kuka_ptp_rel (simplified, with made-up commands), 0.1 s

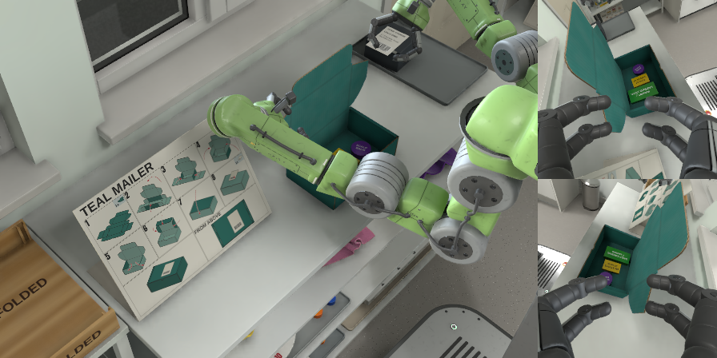R joints 17 10 76 21 112 -149 39, 566 -161 257, 2 74 -67, 91 26 31, 44, tips 18 -30 132, 18 30 131, -18 29 131, -18 -28 130. L joints 20 3 86 18 108 -145 35, 552 181 257, 8 -73 -68, -93 20 -32, 37, tips 18 27 131, 18 -26 131, -18 -26 131, -18 27 131. Torso joints 695. Base. Camera -213 980 1370, 47 -45 -76, -69 -72 0

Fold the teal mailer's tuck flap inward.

R: PTP_REL {A1 -0.62, A2 4.56, A3 -3.57, A4 -1.79, A5 1.94, A6 0.60, A7 5.03}
R: GRIP(40.4)
R: SET_thumb({thumb_x 0.0, thumb_y -2.6, thumb_z 2.9})
R: SET_index({index_x 0.0, index_y -2.9, index_z -1.0})
R: SET_middle({middle_x 0.0, middle_y -2.2, middle_z -0.9})
R: SET_ring({ring_x 0.0, ring_y 2.7, ring_z -1.0})
L: PTP_REL {A1 -0.75, A2 4.33, A3 -3.40, A4 -1.45, A5 2.07, A6 0.56, A7 5.40}
L: GRIP(37.2)
